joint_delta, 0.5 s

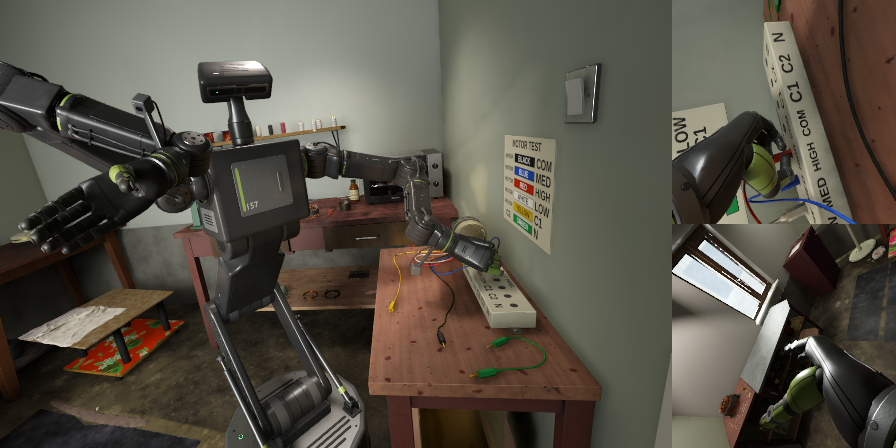R joints -21 133 29 139 -119 110 47, 409 -402 402, 89 -44 -14, -46 -84 -28, 96, tips 15 -12 123, 21 106 124, 4 106 125, -13 107 122, -28 104 102. L joints 68 53 -97 101 8 -77 39, 546 380 48, 17 79 -58, -97 24 3, 1, tips 17 -34 108, 19 -55 107, 6 -45 62, -10 -43 56, -22 -42 50. Torso joints 400. Base. Camera 908 -408 449, -76 59 -27, 64 76 -13

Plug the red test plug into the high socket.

R502499500502501501500500t500500500i500500500 L503503503506505496494499t504480487i504516490m500500500r500500500l500500500 B500500500
